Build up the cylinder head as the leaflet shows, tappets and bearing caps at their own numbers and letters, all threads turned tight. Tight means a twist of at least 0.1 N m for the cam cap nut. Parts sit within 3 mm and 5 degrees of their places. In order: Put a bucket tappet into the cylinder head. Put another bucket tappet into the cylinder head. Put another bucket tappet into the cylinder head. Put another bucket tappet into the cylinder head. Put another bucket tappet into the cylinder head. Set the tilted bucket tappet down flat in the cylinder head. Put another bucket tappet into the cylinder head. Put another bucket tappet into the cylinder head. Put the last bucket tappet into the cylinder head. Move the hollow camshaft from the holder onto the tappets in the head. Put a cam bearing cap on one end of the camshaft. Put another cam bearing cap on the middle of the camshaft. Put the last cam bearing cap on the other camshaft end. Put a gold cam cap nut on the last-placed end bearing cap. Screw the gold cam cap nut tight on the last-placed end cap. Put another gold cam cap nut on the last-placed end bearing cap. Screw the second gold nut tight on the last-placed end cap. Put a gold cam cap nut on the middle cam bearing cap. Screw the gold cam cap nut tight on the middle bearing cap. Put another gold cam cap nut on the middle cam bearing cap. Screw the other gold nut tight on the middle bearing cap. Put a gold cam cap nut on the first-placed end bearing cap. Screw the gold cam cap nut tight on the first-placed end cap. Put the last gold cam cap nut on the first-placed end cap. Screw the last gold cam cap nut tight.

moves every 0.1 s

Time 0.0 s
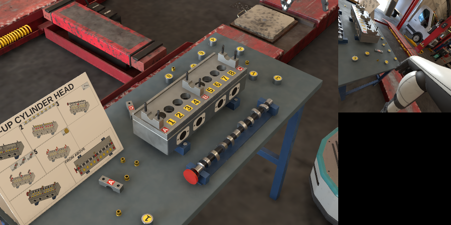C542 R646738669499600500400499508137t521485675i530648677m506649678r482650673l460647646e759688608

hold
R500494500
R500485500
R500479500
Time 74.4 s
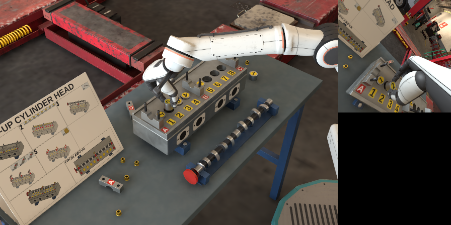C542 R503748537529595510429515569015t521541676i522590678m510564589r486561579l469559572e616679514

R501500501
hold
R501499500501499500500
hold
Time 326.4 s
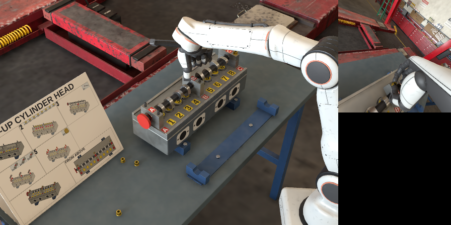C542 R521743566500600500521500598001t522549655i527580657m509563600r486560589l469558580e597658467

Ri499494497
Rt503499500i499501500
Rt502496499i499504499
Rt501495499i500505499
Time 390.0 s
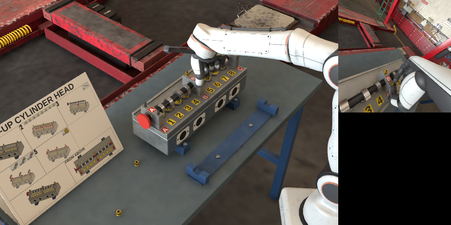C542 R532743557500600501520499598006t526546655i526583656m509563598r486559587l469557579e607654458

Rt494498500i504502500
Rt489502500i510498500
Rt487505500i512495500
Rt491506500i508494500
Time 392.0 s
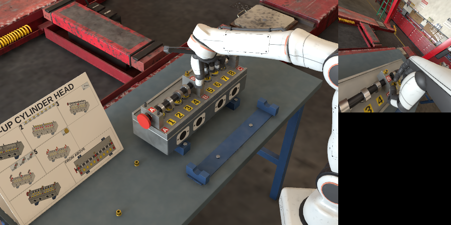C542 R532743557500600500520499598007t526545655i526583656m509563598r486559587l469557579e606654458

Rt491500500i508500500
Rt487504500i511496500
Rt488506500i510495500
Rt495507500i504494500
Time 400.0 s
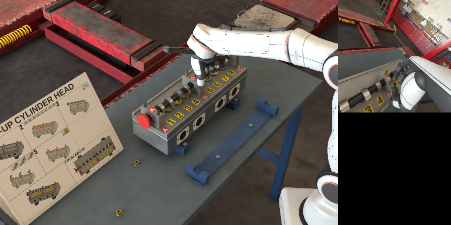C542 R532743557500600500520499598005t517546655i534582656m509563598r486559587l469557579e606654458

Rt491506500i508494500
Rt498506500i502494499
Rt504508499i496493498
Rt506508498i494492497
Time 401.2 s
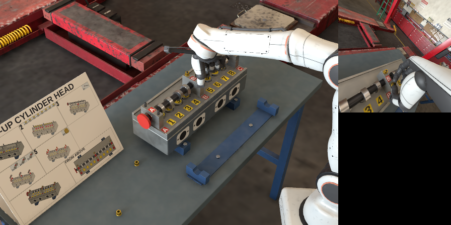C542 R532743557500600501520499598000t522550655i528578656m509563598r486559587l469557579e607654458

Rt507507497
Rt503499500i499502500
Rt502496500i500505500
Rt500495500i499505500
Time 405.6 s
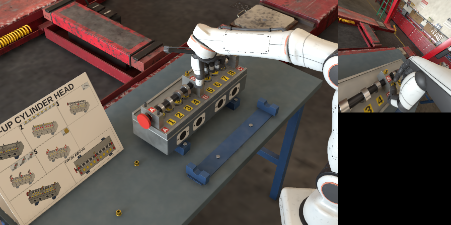C542 R532743557500600500520500598007t525545655i526583656m509563598r486559587l469557579e606654458

Rt490501500i509500500
Rt487504500i512496500
Rt490506500i509495500
Rt497506500i503494500
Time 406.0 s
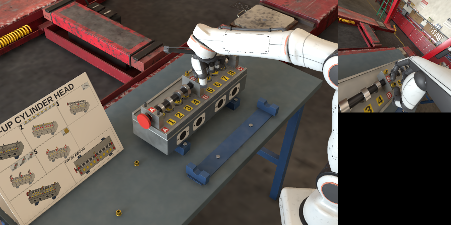C542 R532743557500600500520499598000t511550655i539579656m509563598r486559587l469557579e606654458

Rt503508499i498493498
Rt506509498i495491497
Rt506506499i495494498
R500500500t506504499i496496498
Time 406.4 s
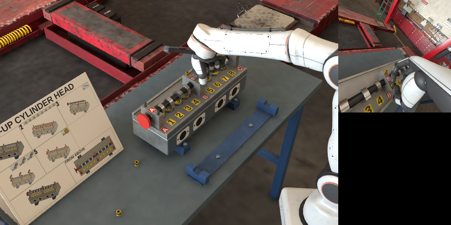C542 R532743557500600501520499598000t513554655i536574656m509563598r486559587l469557579e607653458

Rt507504498i496496497
Rt508504497i496496497
Rt509504497i496496497
Rt509505497i496496497
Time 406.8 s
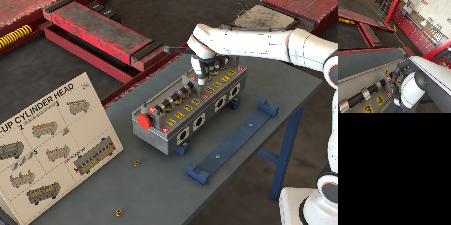C542 R532743557500600501520499598000t517551655i532577657m509563598r486559587l469557579e607654458

Rt509505497i496496497
Rt508506497i496495497
Rt507507497
Rt503499500i499502500
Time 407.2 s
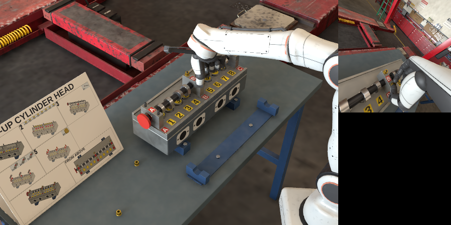C542 R532743557500600501520499598000t525549655i526578657m509563598r486559587l469557579e607654458

Rt502496500i500504500
Rt501495500i499506500
Rt497496500i501504500
Rt492499500i507501500
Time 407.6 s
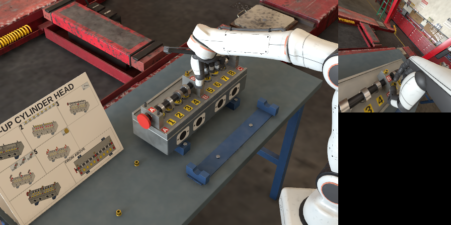C542 R532744557500600500520499598008t524544655i527584657m509563598r486559587l469557579e606654458

Rt487503500i511496500
Rt488506500i511494500
Rt493507500i505494499
Rt500507499i499494498
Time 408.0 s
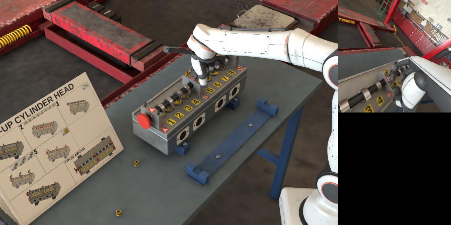C542 R532743557500600500520499598000t511551655i539578656m509563598r486559587l469557579e606654458

Rt505508498i495492497
Rt507508498i495492497
Rt507505499i497496499
Rt507504499i497496498
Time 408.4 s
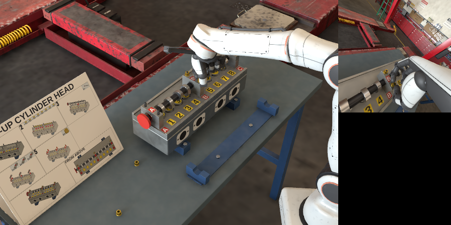C542 R532743557500600501520499598000t514554655i535574656m509563598r486559587l469557579e606654458

Rt508504498i496497497
Rt508504497i495497497
Rt509504497i495497497
Rt509505497i496496497
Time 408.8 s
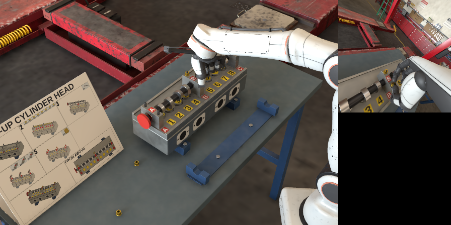C542 R532743557500600501520499598000t519550655i530578657m509563598r486559587l469557579e607654458

Rt508506497i496495497
Rt508506497
hold
Rt502497500i499503500
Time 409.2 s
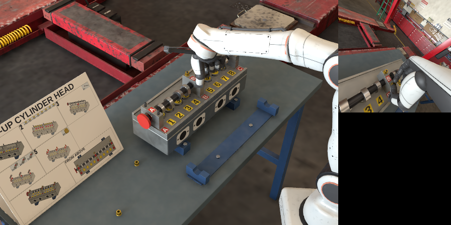C542 R532743557500600501520499598000t525550655i526578657m509563598r486559587l469557579e607654458

Rt501494500i499506500
Rt500495500i500505500
Rt494498500i504502500
Rt489502500i510498500
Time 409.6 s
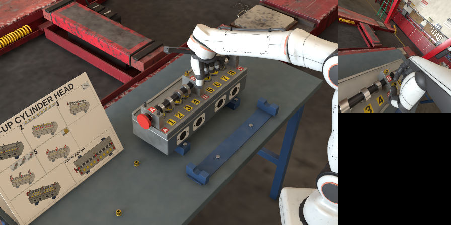C542 R532743557500600500520499598008t522545655i529584657m509563598r486559587l469557579e606654458

Rt487505500i512495500
Rt491506500i508494500
Rt498507500i502494499
Rt504508499i497493498
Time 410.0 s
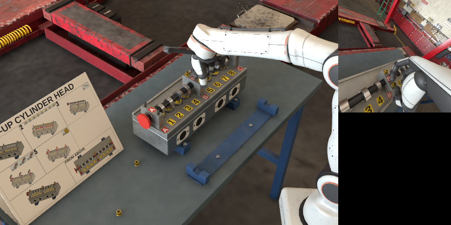C542 R532743557500600500520499598000t512552655i538576656m509563598r486559587l469557579e606654458

Rt506508498i494492497
Rt507505498
Ri497496498
Rt508505497i497496497
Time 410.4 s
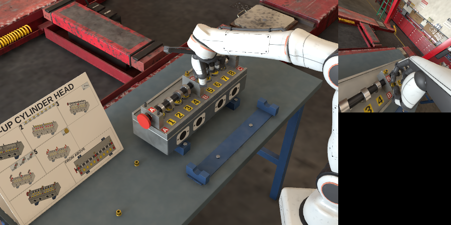C542 R532743557500600501520499598000t514552655i535575656m509563598r486559587l469557579e606654458

Rt508505497i496497497
Rt509505497i495497497
Rt509506497i495496497
Rt508506496i495495496
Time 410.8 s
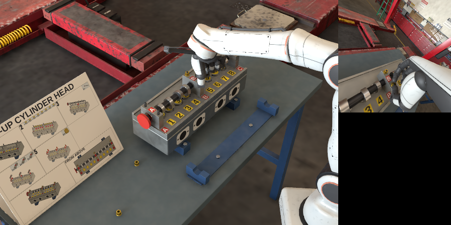C542 R532743557500600501520499598000t520550655i530578657m509563598r486559587l469557579e607654458

Rt508506497i497495497
hold
Rt502499500i499502500
Rt501496500i499505500
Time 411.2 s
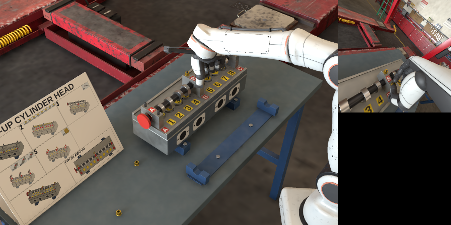C542 R532743557500600501520499598002t525548655i526580657m509563598r486559587l469557579e607654458

Rt501495500i499505500
Rt497496500i502503500
Rt491500500i508500500
Rt487504500i512496500
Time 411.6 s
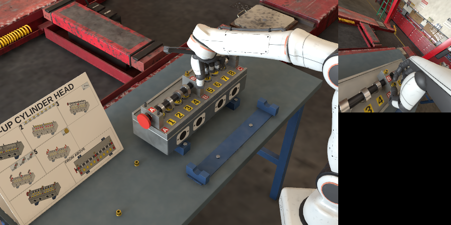C542 R532743557500600500520499598007t519545655i532583657m509563598r486559587l469557579e606654458

Rt489506500i510495500
Rt495506499i504494499
Rt501507499i498493498
Rt506509498i495492497
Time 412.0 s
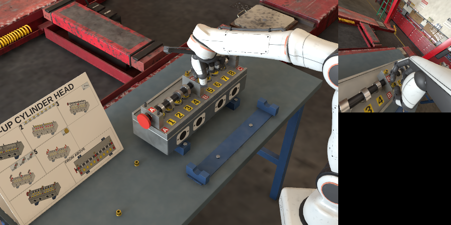C542 R532743557500600500520499598000t512553654i537574655m509563598r486559587l469557579e606654458

Rt507506499i495494498
hold
Rt507504498
Rt507504497i496496497
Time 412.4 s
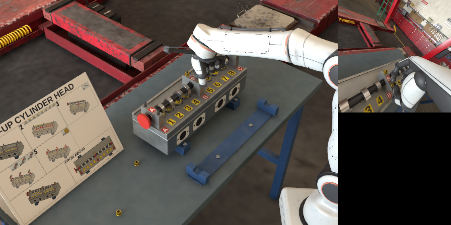C542 R532743557500600501520499598000t515552655i535575656m509563598r486559587l469557579e607654458

Rt508504497
Rt508505497i495496497
Rt509505497i496496497
Rt508506497i496495497
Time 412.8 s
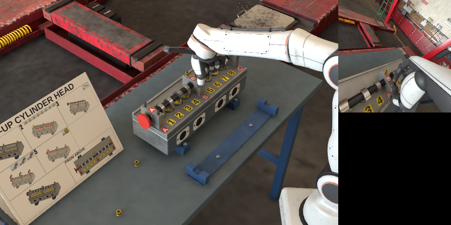C542 R532743557500600501520499598000t522550655i528578657m509563598r486559587l469557579e607654458

Rt507506497
Rt503499500i498501500
Rt502497500i499504500
Rt501495500i499506499
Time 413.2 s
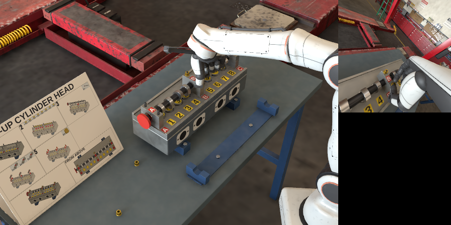C542 R532743557500600500520500598003t525547655i526581657m509563598r486559587l469557579e606654458

Rt499496500i500504499
Rt494498500i506501500
Rt489502500i511497500
Rt487506500i511495500
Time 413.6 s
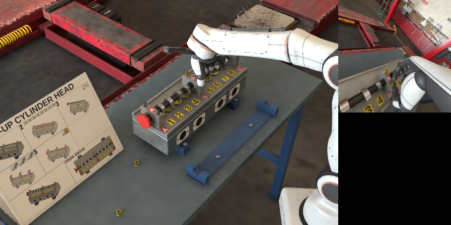C542 R532743557500600500520499598007t519545655i532583656m509563598r486559587l469557579e606654458

Rt492507500i506494500
Rt499507499i501494499
Rt505508499i496492498
Rt507508498i495492497
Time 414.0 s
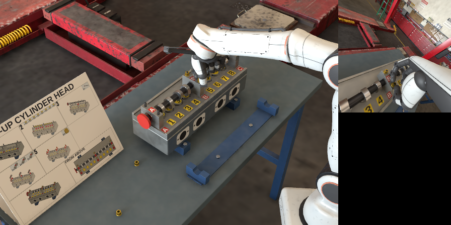C542 R532743557500600500520499598000t513554654i536574655m509563598r486559587l469557579e606654458

Rt506505499i496495498
Rt507504498
Rt507504498i496497497
Rt508504497i495497497
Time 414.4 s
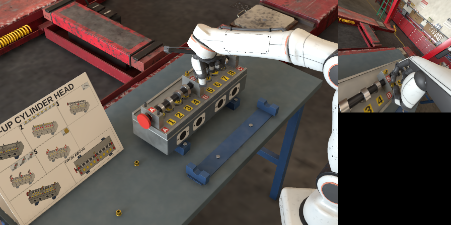C542 R532743557500600501520499598000t515552655i534576656m509563598r486559587l469557579e607654458

Rt509504497i495497497
Rt509505497i496496497
Rt508506497i496495497
Rt507506497
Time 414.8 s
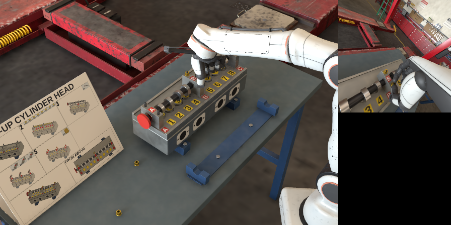C542 R532743557500600501520499598000t523550655i527578657m509563598r486559587l469557579e607654458

Rt506506497
Rt502498500i499502500
Rt502495500i499505500
Rt500494500i499506499
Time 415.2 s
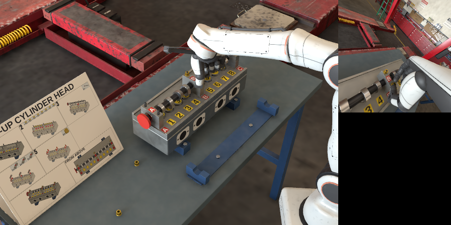C542 R532743557500600500520500598005t526546654i526582657m509563598r486559587l469557579e606654458

Rt496497500i503503499
Rt490501500i509499500
Rt487505500i512495500
Rt489506500i509495500
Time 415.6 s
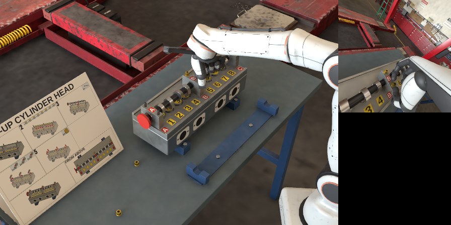C542 R532743557500600500520499598003t513548654i537580656m509563598r486559587l469557579e606654458

Rt496506500i503494500
Rt503507499i497493498
Rt507509498i495491497
Rt507506499i496494498
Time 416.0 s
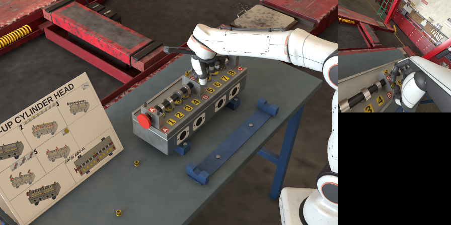C542 R532743557500600500520499598000t513554654i536574655m509563598r486559587l469557579e606654458

Ri497496498
Rt507504498i496497498
Rt508504497i496497497
Rt508504497i495497497
